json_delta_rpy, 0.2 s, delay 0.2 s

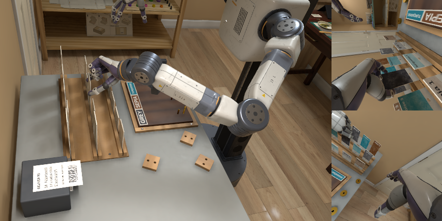R 520 -115 192, 0 0 -100, 100 0 0, 96, tips 15 -12 123, 21 106 124, 4 106 125, -13 107 122, -28 104 102. L 705 184 121, 77 -2 -64, 2 100 0, 33, tips 15 -13 124, 15 -79 125, 6 -44 73, -10 -40 65, -21 -39 58. Camera 799 936 731, -33 -67 -67, -94 29 17

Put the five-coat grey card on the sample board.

{"left": {"position": {"x": 0.0, "y": 0.0, "z": 3.3}, "grip": 0.19, "middle": {"middle_x": 0.0, "middle_y": 0.0, "middle_z": -1.2}, "ring": {"ring_x": 0.0, "ring_y": 0.1, "ring_z": -1.2}, "little": {"little_x": 0.0, "little_y": -1.1, "little_z": -0.9}}}
